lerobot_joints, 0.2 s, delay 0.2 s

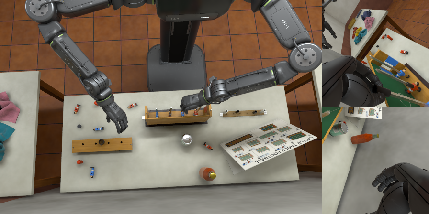R joints 104 82 -123 120 54 -27 -13, 503 -319 987, 50 -28 -82, 50 87 1, 51, tips 12 8 104, 18 71 105, 3 71 105, -10 71 103, -23 73 92. L joints 90 30 -122 111 66 -18 0, 424 -15 900, 19 -9 -98, 2 100 -8, 4, tips 12 -30 104, 17 -51 106, 3 -44 105, -10 -42 102, -24 -44 92. Torso joints 771. Base. Camera 649 -140 1946, -21 1 -98, 5 100 0
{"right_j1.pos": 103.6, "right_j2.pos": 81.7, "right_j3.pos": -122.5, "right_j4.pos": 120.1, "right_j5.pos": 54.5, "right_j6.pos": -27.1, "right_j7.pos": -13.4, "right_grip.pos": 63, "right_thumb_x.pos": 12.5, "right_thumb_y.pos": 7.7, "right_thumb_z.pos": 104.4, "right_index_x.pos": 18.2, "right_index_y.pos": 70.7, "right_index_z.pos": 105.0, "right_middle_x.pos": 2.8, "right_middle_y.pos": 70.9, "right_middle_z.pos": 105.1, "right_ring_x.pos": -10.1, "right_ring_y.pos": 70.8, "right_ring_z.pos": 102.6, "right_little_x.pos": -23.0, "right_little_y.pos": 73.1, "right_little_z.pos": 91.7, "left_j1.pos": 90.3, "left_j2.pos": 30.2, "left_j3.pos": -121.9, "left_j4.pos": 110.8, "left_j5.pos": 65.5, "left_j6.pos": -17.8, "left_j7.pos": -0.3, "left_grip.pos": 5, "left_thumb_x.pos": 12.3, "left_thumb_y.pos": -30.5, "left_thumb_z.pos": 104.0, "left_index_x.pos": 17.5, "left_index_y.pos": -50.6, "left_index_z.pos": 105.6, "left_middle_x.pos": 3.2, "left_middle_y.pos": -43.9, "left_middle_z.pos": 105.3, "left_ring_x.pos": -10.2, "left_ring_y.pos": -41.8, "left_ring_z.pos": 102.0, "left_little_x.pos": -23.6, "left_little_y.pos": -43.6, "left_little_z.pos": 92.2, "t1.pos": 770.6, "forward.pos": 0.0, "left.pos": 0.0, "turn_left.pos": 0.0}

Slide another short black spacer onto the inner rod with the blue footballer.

{"right_j1.pos": 103.6, "right_j2.pos": 81.7, "right_j3.pos": -122.5, "right_j4.pos": 120.1, "right_j5.pos": 54.5, "right_j6.pos": -27.1, "right_j7.pos": -13.4, "right_grip.pos": 63, "right_thumb_x.pos": 12.8, "right_thumb_y.pos": 7.3, "right_thumb_z.pos": 104.0, "right_index_x.pos": 18.2, "right_index_y.pos": 70.8, "right_index_z.pos": 105.0, "right_middle_x.pos": 2.9, "right_middle_y.pos": 71.0, "right_middle_z.pos": 105.0, "right_ring_x.pos": -10.1, "right_ring_y.pos": 71.0, "right_ring_z.pos": 102.6, "right_little_x.pos": -23.0, "right_little_y.pos": 73.0, "right_little_z.pos": 91.7, "left_j1.pos": 88.9, "left_j2.pos": 29.9, "left_j3.pos": -121.7, "left_j4.pos": 109.8, "left_j5.pos": 64.3, "left_j6.pos": -17.6, "left_j7.pos": -0.2, "left_grip.pos": 0, "left_thumb_x.pos": 14.1, "left_thumb_y.pos": -40.9, "left_thumb_z.pos": 100.5, "left_index_x.pos": 16.8, "left_index_y.pos": -38.7, "left_index_z.pos": 101.5, "left_middle_x.pos": 3.6, "left_middle_y.pos": -42.4, "left_middle_z.pos": 104.2, "left_ring_x.pos": -10.2, "left_ring_y.pos": -41.8, "left_ring_z.pos": 102.0, "left_little_x.pos": -23.5, "left_little_y.pos": -43.6, "left_little_z.pos": 92.2, "t1.pos": 770.6, "forward.pos": 0.1, "left.pos": 0.0, "turn_left.pos": 0.0}
